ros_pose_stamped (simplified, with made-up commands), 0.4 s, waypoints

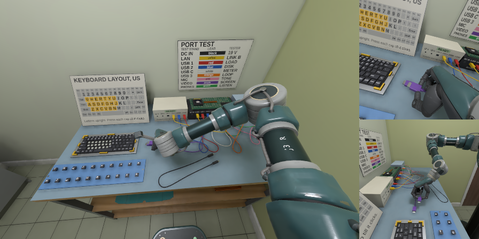R 489 99 47, 6 41 -91, 99 -14 0, 7, tips 18 31 107, 18 61 108, 7 44 68, -9 40 61, -21 40 55. Base. Head -4 45. Camera 135 -7 574, 70 -5 -71, -7 -100 0
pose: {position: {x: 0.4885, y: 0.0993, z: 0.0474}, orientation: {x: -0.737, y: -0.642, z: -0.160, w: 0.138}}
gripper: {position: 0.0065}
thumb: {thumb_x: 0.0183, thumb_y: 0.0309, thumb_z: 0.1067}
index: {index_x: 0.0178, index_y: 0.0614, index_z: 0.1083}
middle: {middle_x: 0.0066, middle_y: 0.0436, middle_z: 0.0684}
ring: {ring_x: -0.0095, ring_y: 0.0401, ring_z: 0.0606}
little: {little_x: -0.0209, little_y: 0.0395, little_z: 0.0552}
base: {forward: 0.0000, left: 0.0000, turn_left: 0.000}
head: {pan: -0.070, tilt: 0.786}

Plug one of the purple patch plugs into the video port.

pose: {position: {x: 0.5099, y: 0.0055, z: 0.0691}, orientation: {x: -0.823, y: -0.527, z: -0.177, w: 0.116}}
gripper: {position: 0.0000}
thumb: {thumb_x: 0.0195, thumb_y: 0.0482, thumb_z: 0.0970}
index: {index_x: 0.0219, index_y: 0.0436, index_z: 0.0976}
middle: {middle_x: 0.0066, middle_y: 0.0436, middle_z: 0.0649}
ring: {ring_x: -0.0095, ring_y: 0.0407, ring_z: 0.0580}
little: {little_x: -0.0210, little_y: 0.0405, little_z: 0.0529}
base: {forward: 0.0002, left: 0.0000, turn_left: 0.001}
